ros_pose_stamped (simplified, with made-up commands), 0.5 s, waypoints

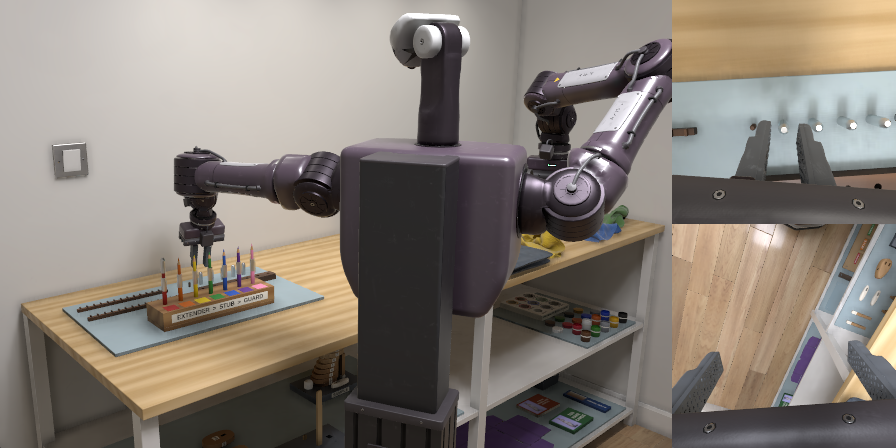R 491 -149 279, 0 0 -100, 0 100 0, 110. L 391 736 72, 17 23 -96, 81 -58 0, 22. Base. Camera -1082 -291 621, 89 38 -24, 39 -92 0
right_pose: {position: {x: 0.4907, y: -0.1487, z: 0.2786}, orientation: {x: 0.000, y: -1.000, z: 0.001, w: 0.001}}
right_gripper: {position: 0.1100}
left_pose: {position: {x: 0.3910, y: 0.7356, z: 0.0718}, orientation: {x: -0.881, y: -0.451, z: -0.130, w: 0.066}}
left_gripper: {position: 0.0224}
base: {forward: 0.0000, left: 0.0000, turn_left: 0.000}

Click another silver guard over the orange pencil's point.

right_pose: {position: {x: 0.4898, y: -0.1494, z: 0.2790}, orientation: {x: 0.000, y: -1.000, z: 0.001, w: 0.001}}
left_pose: {position: {x: 0.3925, y: 0.7367, z: 0.0274}, orientation: {x: -0.882, y: -0.448, z: -0.133, w: 0.067}}
base: {forward: 0.0001, left: -0.0001, turn_left: 0.000}
